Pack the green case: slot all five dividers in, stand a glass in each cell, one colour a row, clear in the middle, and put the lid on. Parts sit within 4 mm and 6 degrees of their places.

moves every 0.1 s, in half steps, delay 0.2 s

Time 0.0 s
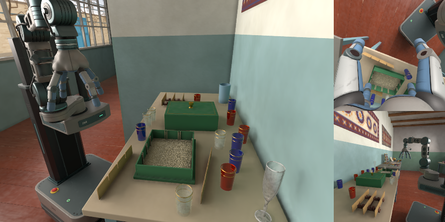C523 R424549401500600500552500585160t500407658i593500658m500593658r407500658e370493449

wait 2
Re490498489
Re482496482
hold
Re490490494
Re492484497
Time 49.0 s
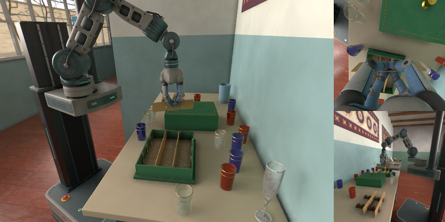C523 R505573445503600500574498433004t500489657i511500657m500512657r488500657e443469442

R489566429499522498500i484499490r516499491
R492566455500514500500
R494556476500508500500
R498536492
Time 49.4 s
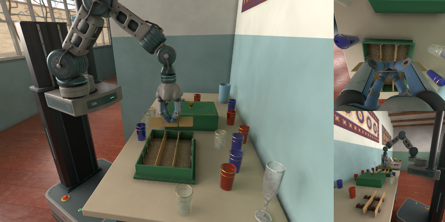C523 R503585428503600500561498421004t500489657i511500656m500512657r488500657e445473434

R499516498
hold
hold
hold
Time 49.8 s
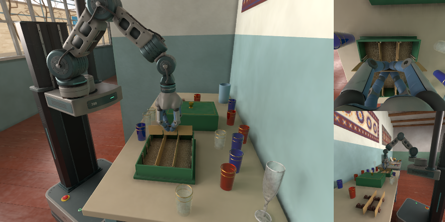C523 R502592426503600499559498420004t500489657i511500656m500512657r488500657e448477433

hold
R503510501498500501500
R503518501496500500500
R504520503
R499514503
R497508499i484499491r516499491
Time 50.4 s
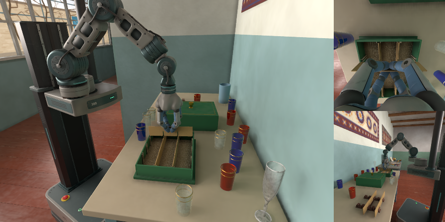C523 R503593426503600498559496420004t500489657i511500656m500512657r488500657e450478433

R496506500
R498508501501500502500i484499491r516499491
R500508500i484499490r516499491
R500512500500500504500t500510494i484499490m500483490r516499491
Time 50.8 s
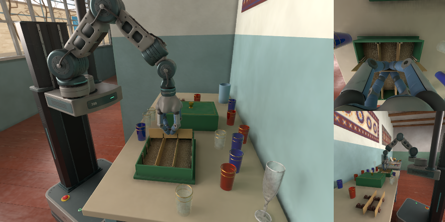C523 R502596427503600497559496420004t500489657i511500656m500512657r488500657e451479433

R502516499501500506500i484499490r516499491
R500522500t500510495i484499491r516499491
R500524500i484499491r516499491
R500524500i484499491r516499491
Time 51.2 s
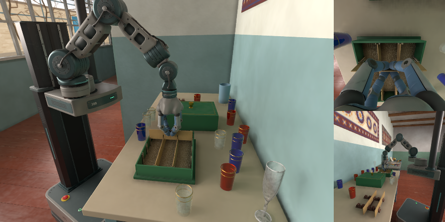C523 R503598427500600498559498420004t500489656i511500656m500512657r488500657e453481433

R500524500i484499490r516499491
R500524500i484499490r516498491
R500524500i484498490r516498491e508518498
R500520500i484498490r516498491e505518497
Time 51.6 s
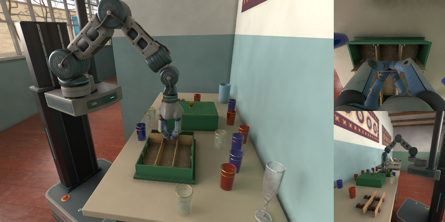C523 R503603427500600498560499420004t500489657i511500656m500512657r488500657e456483433

R500514500i484498491r516498491
Ri484498491r516498491
Ri484498491r516498491
Ri484498490r516498491
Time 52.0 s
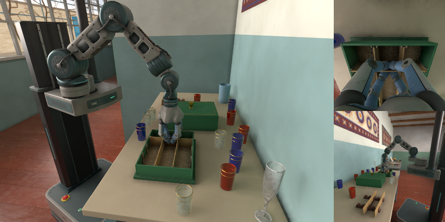C523 R503607427500600498560499420004t500489657i511500656m500512657r488500657e457486433

Ri484498490r516498491
Ri484498491r516498491
Rt500505498i492499496m500491496r508499496
Rt500499500i500500501m500501500r501500500
Rt500498500i502500500m500502500r498500500
Rt500496500i504500500m500504500r496500500
Rt500490500i510500500m500510500r490500500
Rt500488500i512500500m500512500r488500500
Rt500492500i511500500r492500500
R500502500t500492502i512500502m500510502r493500502
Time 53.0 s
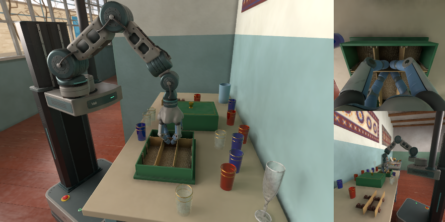C523 R503607427500600498560499420014t500484657i516500657m500516657r483500657e457486433

R500492500t500493503i512500503m500509503r494500502
R500470500t500494502i510500503
R501440511498498501500t500501499i499500500m500498499r503500498
R502416529498492501500t500507497i489500497m500489496r511500496
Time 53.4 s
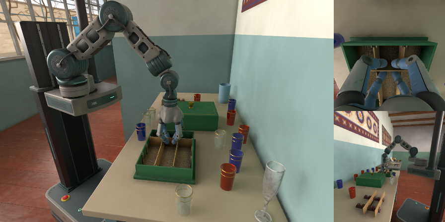C523 R503606426500600498559499420026t500477657i522500655m500523656r477500657e457486433

R504412554500484500500t500511495i482500493m500483493r517500493
R508424578501476502500t500499502i501500502m500501502r498500502
R508440596501472502500t500499501i501500501m500501501r498500501
R509456606499468503500t500494503i509500504m500509504r490500504
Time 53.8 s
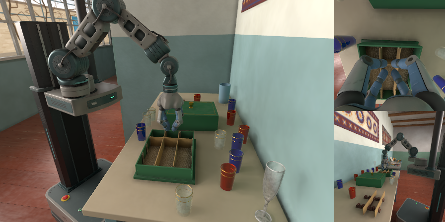C523 R503591432500600498564498423016t500481655i517500654m500517654r484500654e450477436

R508470612501468502500
R509482613500466500500
R509490615500466500500e509506552
R509496615501466502500
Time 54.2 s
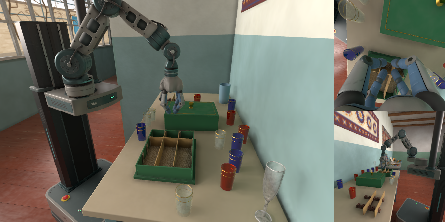C523 R505581454500600498579499439025t500478657i522500657m500521657r479500656e449472446

R509500615501466502500
R509502615500466500500
R508504616500464500500
R509502615503464501500
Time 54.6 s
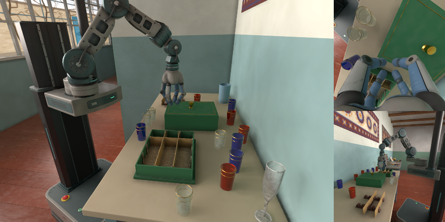C523 R507580478500600498592499461027t500477657i523500657m500523657r477500657e452473458

R509502615503466501500
R509502613502466499500
R509504613502466499500
R509504615501466502500
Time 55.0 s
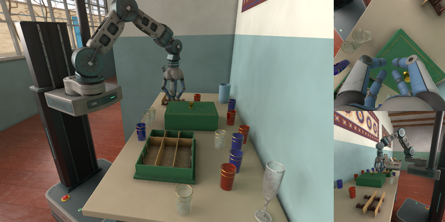C523 R509580502500600498599500485028t500477657i523500657m500523657r477500657e457476471

R509506615501466502500
R509506615502466499500
R509506613502466499500
R509506613502466499500e520540575
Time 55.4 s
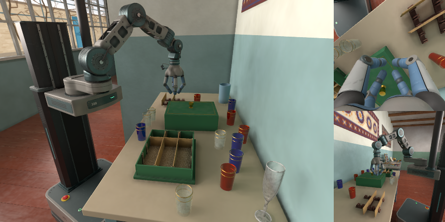C523 R510581526499600499599501510028t500477657i523500657m500523657r477500657e463481486

R509508615502466499500e518546576
R509510615502466499500
R508512609502466499500
R506516601502470499500
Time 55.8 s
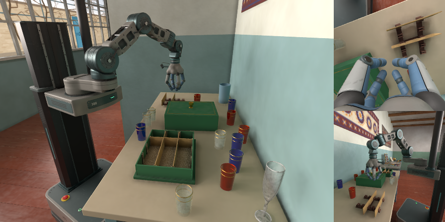C523 R512583550500600499594501535028t500477657i523500657m500523657r477500657e467490503

R505516581502476499500
R504518559502482499500
R505516534502490499500
R500508513
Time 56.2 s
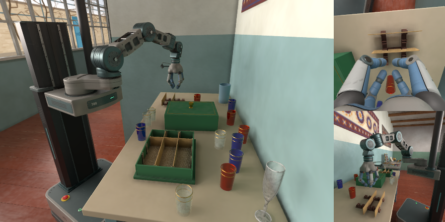C523 R514586571499600499584501554028t500477657i523500657m500523657r477500657e470499519

hold
hold
hold
R500500500
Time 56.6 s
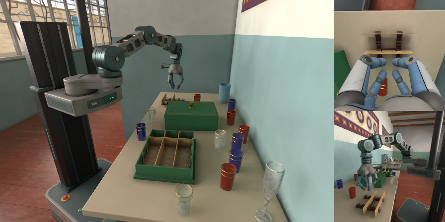C523 R514588576500600500582500558028t500477657i523500657m500523657r477500657e471501523

hold
R498504501
R489520501
R480540501499498498500
R479556500
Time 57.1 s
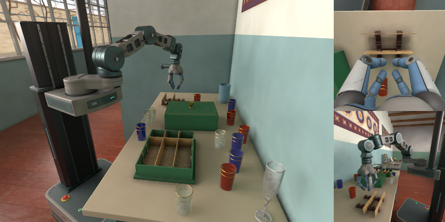C523 R514588576500600500582500558028t500477657i523500657m500523657r477500657e471501523

R484564500
R493562499
R496552500
R500538500
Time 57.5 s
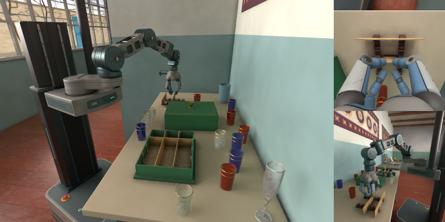C523 R510600576500600500581500558028t500477657i523500657m500523657r477500657e470505524

R500528500
R500516500
hold
hold
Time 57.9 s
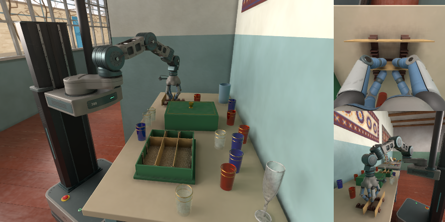C523 R510608576500600500581500558028t500477657i523500657m500523657r477500657e471510526

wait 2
Rt500505500i496500500m500496500r504500500
hold
Rt500505500i496500500m500495500r504500500
Rt500505500i496500500m500495500r504500500
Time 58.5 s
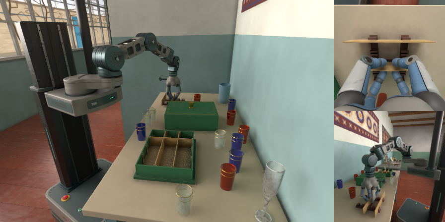C523 R510608576500600500581500558024t500479657i522500657m500522657r478500657e471510526

Rt500505500i496500500m500495500r504500500
Rt500505500i496500500m500495500r504500500
Rt500505500i496500500m500495500r504500500
Rt500505500i496500500m500495500r504500500
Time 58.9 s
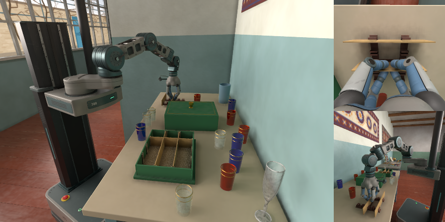C523 R510608576500600500581500558012t500485657i517500657m500516657r483500657e471510526

Rt500500499i496500500m500500499r504500500
Rt500499499i495500500m500501499r499500500
Ri497500500r499500500
Rt500507498i495500497m500491497r507500497
Rt500512495i488500492m500484492r515500492
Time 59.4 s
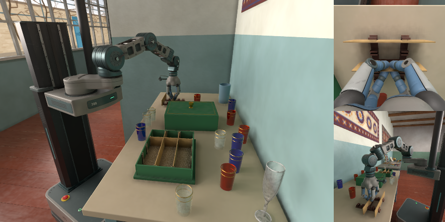C523 R510608576500600500581500558009t500487658i513500658m500515658r485500658e471510526

Rt500514493i483500489m500479489r520500489
R500486500m500481490r518500490
R500462500e494484489
R501434493500502500500e491466480
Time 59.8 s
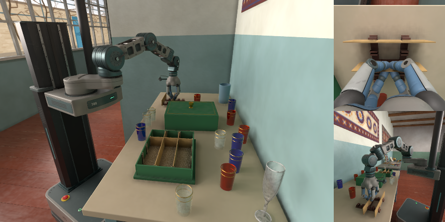C523 R510608576500600500581500558004t500489657i511500657m500512657r487500657e471510526

R500410479500506500500r516500491e490448469
R498400462500510500500e487438455
R497404443500516500500
R495418423501520502500
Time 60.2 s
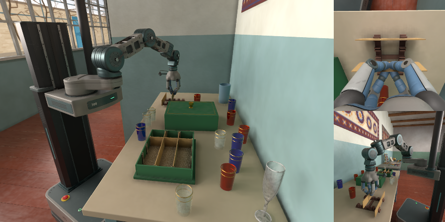C523 R510596575501600500582500557004t500489657i511500657m500512657r488500657e469503522

R494430408499524503500
R494446396498528501500
R493462390498530501500
R493478386500530500500
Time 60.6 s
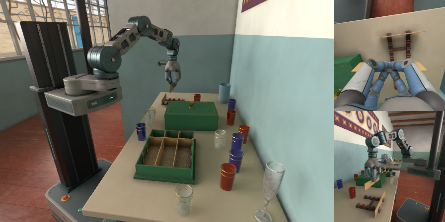C523 R509578560501600501589499545004t500489657i511500657m500512657r488500657e465489507

R493488386500532500500
R492496384498532501500
R492500384498532501500i485500491m501482489
R494502383500530500500
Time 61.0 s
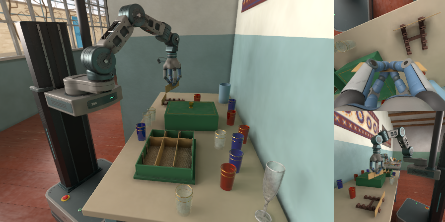C523 R508573536502600501597498524004t500489657i511500657m500512657r488500657e460479489

R494502383500530500500m501482489
R492504384500532500500m501482489
R493504386500532500500m501482489
R493504386500530500500m502482489
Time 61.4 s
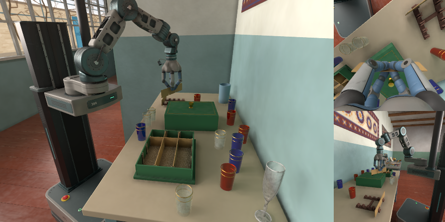C523 R506573512502600500600498502004t500489657i511500657m500512657r488500657e454474474

R492506384500530500500m502482489e473496437
R492508384499532498500m502482489
R492508384499532498500m502482489
R493508386500532500500t501513493m502482489r516499491
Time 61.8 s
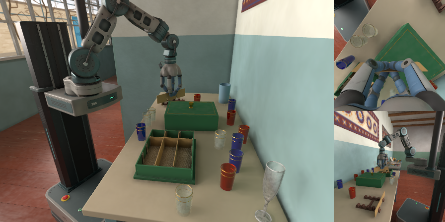C523 R505574488502600500598498479004t500489657i511500657m500512657r488500657e449471460

R494510383500530500500m502482489r516499491
R494512383499530498500i485499492m502482489r516499491
R493514386499532498500t501513493i485499492m502482489r516499491
R493516386500532500500t501513493i485499492m502482489r516499491
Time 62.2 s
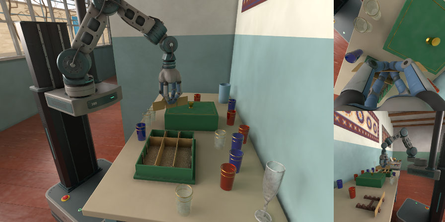C523 R503576463503600500590497458004t500489657i511500657m500512657r488500657e444470449

R493518386502530499500t501513493i485499491m502482489r516499491
R493520386502530499500t501513493i485499491m502482489r516499491
R492524388500530500500t501513493i485499492m502482489r516499491
R493530395500528500500t501513493i486499492m503481489r516499491
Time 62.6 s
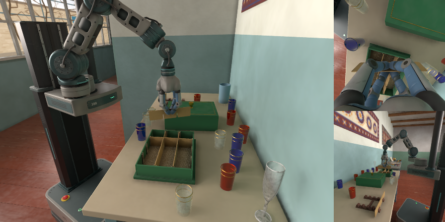C523 R502580439503600500579497438004t500489657i511500657m500512657r488500657e442471438

R495536405499526498500t501513493i486499492m503481489r516499491
R495538428499520498500t501513493i486499492m503481489r516499491
R497538456500512500500t501513493i486499492m503481489r516499491
R499530480500506500500t501513493i486499492m503481489r516499491e506522486
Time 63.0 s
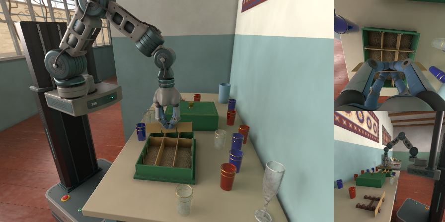C523 R501586417504600500564498423003t500489657i511500657m500512657r488500657e444475428

R501514493t501513493i486499492m503481489r516499492e502512495
Rt501513493i486499492m503481489r516499492e500500500
R501500502t501513493i486499492m503481489r516499492
Rt501513493i486499492m503481489r516499491
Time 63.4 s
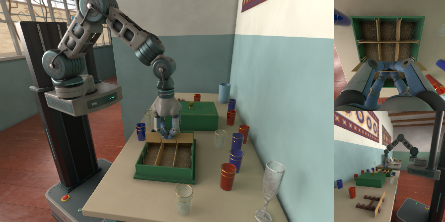C523 R500592411504600500559498420004t500489657i511500657m500512657r488500657e446479425

Rt501513493i486499492m503481489r515499491
Rt501513493i486499492m503481489r515499491
Rt501513493i486499492m503481489r515499491
Rt501513493i486499492m503481489r515499492
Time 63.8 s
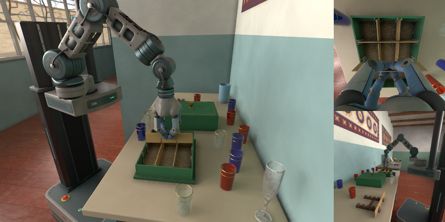C523 R500592411504600500560497420004t500489657i511500657m500512657r488500657e446479425

Rt501513493i486499492m503481489r515499492
R498508501498500501500t501513493i486499492m503481489r515499492
R498518501496502500500t501513493i486499492m503481489r515499492
R498520501t501513493i486499492m503481489r515499492
R500514500t501513493i486499492m503481489r515499492
R498508501t501513493i486499492m503481489r515499492
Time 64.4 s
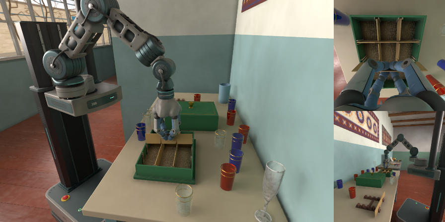C523 R500594411503600498559496419004t500489657i511500657m500512657r488500657e447479425

R498506501t501513493i486499492m503481489r515499492
R496506502501500502500t501514493i486499492m504481489r515499492
R500508500500500504500t501514493i486499492m504481489r515499492
R502512499501500506500t501513492i485499491m504481488r515499491
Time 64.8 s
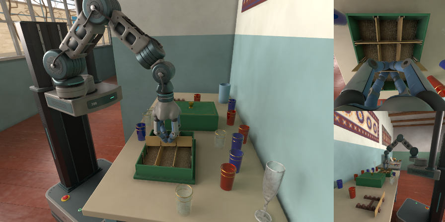C523 R500596411504600498559496419004t500489657i511500657m500512657r488500657e448480425

R502516499501500506500t501513492i485499492m504481489r515499492
R502520499t501513492i485499492m504481488r515499492
R500524500t501513492i486499492m504481488r514499492
R500524500t501514492i486499492m504481488r514499492
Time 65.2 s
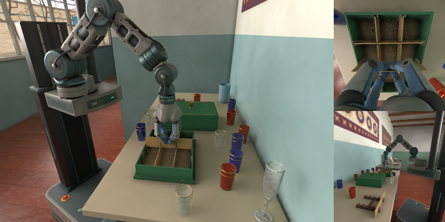C523 R500598411500600498559499419003t500490657i511500657m500512657r488500657e451482425

R500524500t501514492i486499492m504481488r514499491
R500524500t501513492i486499492m504481488r514499492
R500524500t501513492i487499492m504481488r514499492
R500520500t501513493i487499493m504481489r514499493
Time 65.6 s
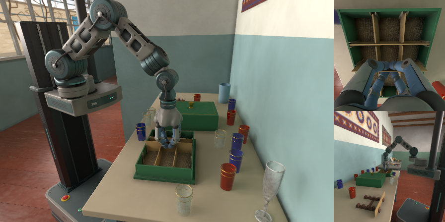C523 R500603411499600498559499419003t500490657i511500657m500512657r488500657e453485424

R500514500t501514492i488499493m504481488r514499492
Rt501514493i487499493m504481489r514499493
Rt501514493i487499493m504481489r514499493
Rt501514493i487499493m504481489r514499493
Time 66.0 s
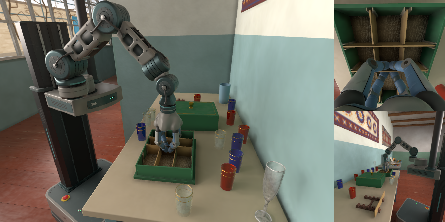C523 R500607411500600498559499419003t500489657i511500657m500512657r488500657e455487424

Rt501514492i486499492m504481488r514499492
Rt501514492i486499492m504481488r514499492
Rt501507496i493499496m502490495r507499496
Rt500500501i501500500m500500501r500500501
Rt500498500i502500500m500502500r498500500
R500504500t500496500i504500500m500504500r496500500
Rt500489499i510500500m500510499r489500499
Rt500487500i513500500m500513500r487500500
Rm500508500r487500501
Rt500490502i512500502m500509502r487500502
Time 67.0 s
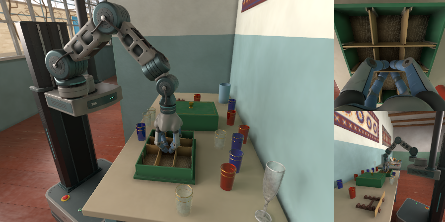C523 R500608411500600498559499419013t500484657i516500657m500517657r484500656e455488424

R498492501t500491503i512500504m500509503r488500503
R498472501t500494502i509500504m500506503r494500503
R498444510500498500500t500502499i499500500m500497499r502500500
R499418528500492500500t500509497i488500496m500487495r512500496e461456521
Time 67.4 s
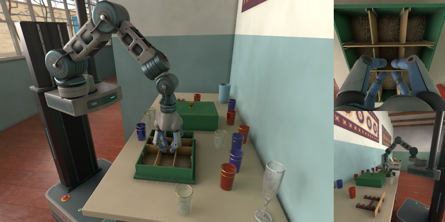C523 R500606411500600498559499419027t500476657i522500655m500522656r476500656e455487424

R500414550500486500500t500513495i482500492m500482492r518500492e458454532
R499424571500480500500t500499501i502500501m500503501r500500501
R499440591501476502500t500494503i508500504m500509504r494500504
R498454603499474503500
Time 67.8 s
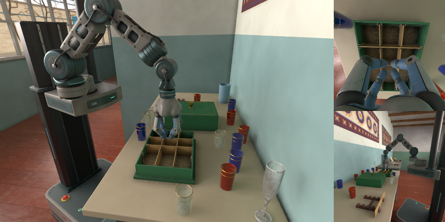C523 R500592416500600498563498422013t500482655i516500654m500515653r483500654e447479428

R499468607499472503500
R499480607501470502500
R498490610501470502500
R497496613500470500500
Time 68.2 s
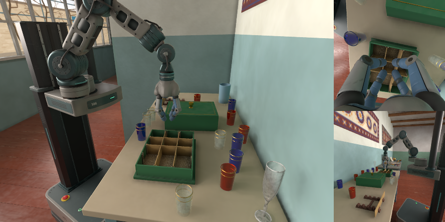C523 R500581437500600498576498436027t500477657i523500657m500523657r477500657e443472438

R497498613500470500500
R499500612503470501500
R499502612503470501500
R499502612501470502500
